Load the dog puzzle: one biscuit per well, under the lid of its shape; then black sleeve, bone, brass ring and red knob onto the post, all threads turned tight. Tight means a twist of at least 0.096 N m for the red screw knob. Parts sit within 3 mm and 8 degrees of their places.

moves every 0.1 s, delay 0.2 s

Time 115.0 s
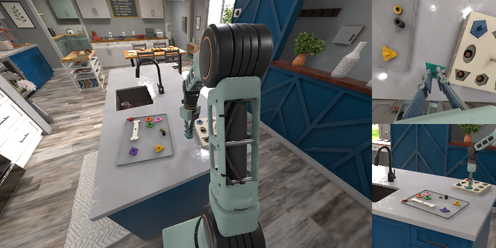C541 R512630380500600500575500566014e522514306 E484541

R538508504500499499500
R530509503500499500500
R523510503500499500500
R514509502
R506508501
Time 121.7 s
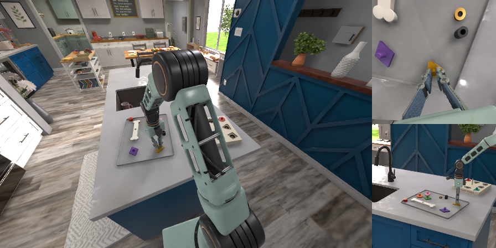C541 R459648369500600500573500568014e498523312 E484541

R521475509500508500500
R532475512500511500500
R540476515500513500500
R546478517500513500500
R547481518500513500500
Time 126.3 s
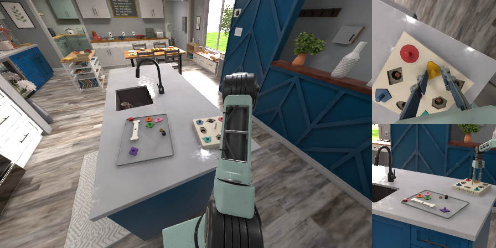C541 R574643413500600500590500456046e541543337 E484541

R500496500
R500488500
R498478500500499500500
R496470499500498500500
R487466497500494500500
R473466494500490500500
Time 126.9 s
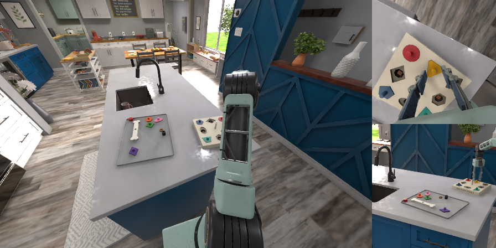C541 R573638413500600500590500457046e540541335 E484541

R460473492499487500500
R452484490499486500500
R451496490500486500500
R449503490500486500500
R451509490500486500500
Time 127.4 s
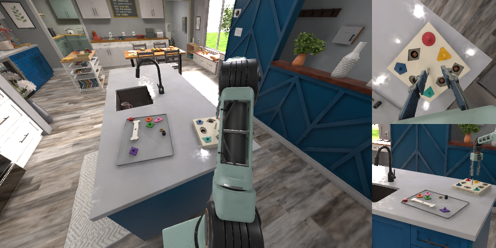C541 R557623409500600500597500474046e533531328 E484541

R453516490499486500500
R460520491499486500500
R467523494500486500500
R476524495500487501500
R484522496500488501500
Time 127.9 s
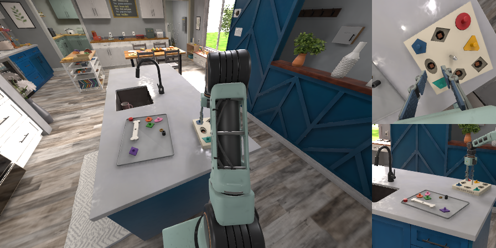C541 R532629404501600500600499501046e523526323 E484541

R492518498500491500500
R496514499500494500500
R499508500
R500503500500499500500
hold
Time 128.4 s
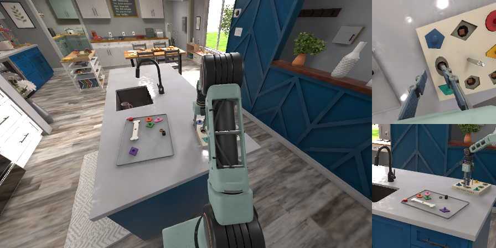C541 R524640402501600500598499521046e521528325 E484541

R500500500
hold
R501504500
R500511500
R500515500
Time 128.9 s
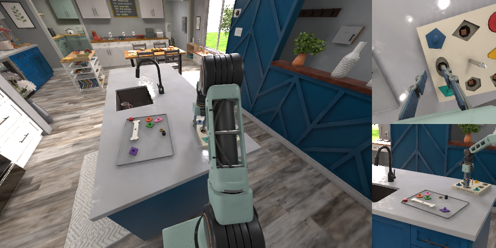C541 R524640402501600500598499521046e521528325 E484541

R500514500
R500509500
R500505500
hold
R500502500
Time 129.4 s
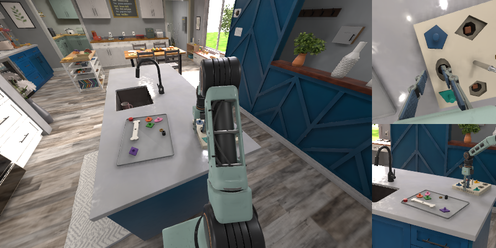C541 R524647402501600500598499521046e521530327 E484541

hold
hold
R499502501
hold
R498502502
R498502502
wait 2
